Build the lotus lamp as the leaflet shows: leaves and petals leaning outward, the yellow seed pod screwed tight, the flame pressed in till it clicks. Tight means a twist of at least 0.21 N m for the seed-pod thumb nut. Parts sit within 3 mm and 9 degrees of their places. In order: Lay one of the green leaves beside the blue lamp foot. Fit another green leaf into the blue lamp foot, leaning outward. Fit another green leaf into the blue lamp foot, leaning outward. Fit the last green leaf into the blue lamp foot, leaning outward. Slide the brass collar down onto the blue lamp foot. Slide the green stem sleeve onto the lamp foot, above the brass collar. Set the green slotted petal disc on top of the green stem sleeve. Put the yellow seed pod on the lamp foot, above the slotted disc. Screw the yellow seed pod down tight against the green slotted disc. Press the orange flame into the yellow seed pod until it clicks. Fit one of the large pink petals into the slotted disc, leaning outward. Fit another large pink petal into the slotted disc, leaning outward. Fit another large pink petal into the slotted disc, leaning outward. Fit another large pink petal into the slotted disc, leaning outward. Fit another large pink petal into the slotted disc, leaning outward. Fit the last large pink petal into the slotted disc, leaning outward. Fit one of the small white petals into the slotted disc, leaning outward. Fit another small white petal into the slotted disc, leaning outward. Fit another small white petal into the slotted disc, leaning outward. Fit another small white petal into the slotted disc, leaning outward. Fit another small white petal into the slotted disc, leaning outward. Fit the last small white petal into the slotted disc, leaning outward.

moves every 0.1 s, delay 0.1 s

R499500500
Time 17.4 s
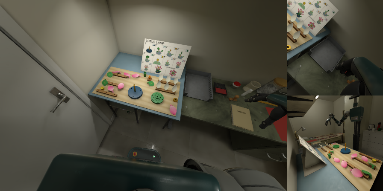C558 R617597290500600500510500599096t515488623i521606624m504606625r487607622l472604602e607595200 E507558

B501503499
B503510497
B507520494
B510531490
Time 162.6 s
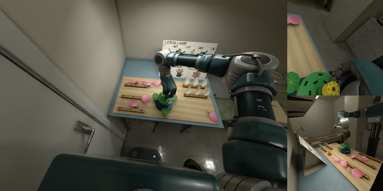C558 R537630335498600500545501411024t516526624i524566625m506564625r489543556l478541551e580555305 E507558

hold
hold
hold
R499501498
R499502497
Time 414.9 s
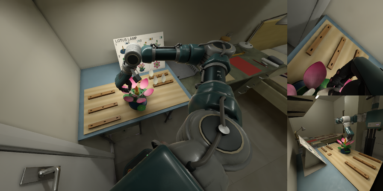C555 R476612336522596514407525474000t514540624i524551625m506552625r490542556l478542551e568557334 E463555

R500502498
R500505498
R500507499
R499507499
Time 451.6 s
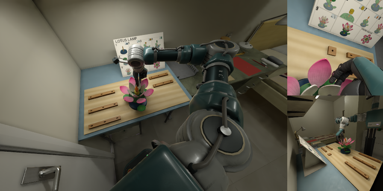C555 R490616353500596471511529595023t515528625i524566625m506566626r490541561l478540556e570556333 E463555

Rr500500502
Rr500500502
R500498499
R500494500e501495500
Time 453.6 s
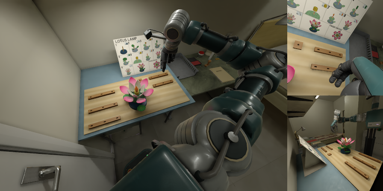C555 R527590358499596471511529595024t515528625i524567625m506567626r490540566l479539560e597553311 E463555

hold
hold
hold
hold
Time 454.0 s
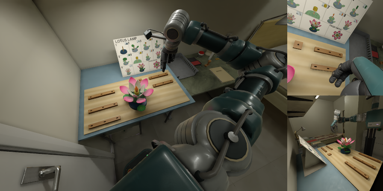C555 R527590358499596471511529595024t515528625i524567625m506567626r490540566l479539560e597553311 E463555

done
